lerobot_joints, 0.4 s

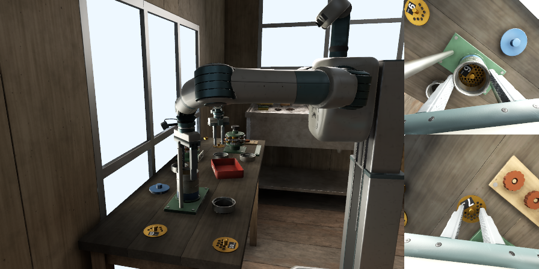R joints 91 66 -121 67 -77 63 -117, 578 -663 825, 0 0 -100, -90 -43 0, 38. L joints 96 31 -109 101 -89 74 -70, 602 145 916, 0 1 -100, 65 -76 -1, 85. Torso joints 730. Base. Camera 353 1205 1323, 17 -96 -23, -98 -17 -1
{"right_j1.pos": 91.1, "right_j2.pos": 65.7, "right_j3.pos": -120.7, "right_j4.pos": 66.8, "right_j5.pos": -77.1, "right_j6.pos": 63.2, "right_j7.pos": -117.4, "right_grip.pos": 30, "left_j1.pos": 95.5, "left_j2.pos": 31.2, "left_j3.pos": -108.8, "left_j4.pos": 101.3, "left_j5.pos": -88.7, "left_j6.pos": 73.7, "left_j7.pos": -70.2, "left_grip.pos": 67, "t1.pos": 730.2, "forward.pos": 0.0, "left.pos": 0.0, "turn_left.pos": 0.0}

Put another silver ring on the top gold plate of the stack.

{"right_j1.pos": 90.1, "right_j2.pos": 65.4, "right_j3.pos": -120.5, "right_j4.pos": 66.3, "right_j5.pos": -76.8, "right_j6.pos": 62.2, "right_j7.pos": -117.6, "right_grip.pos": 30, "left_j1.pos": 95.2, "left_j2.pos": 31.2, "left_j3.pos": -108.9, "left_j4.pos": 101.4, "left_j5.pos": -89.0, "left_j6.pos": 73.4, "left_j7.pos": -70.0, "left_grip.pos": 59, "t1.pos": 730.3, "forward.pos": -0.1, "left.pos": -0.1, "turn_left.pos": 0.0}
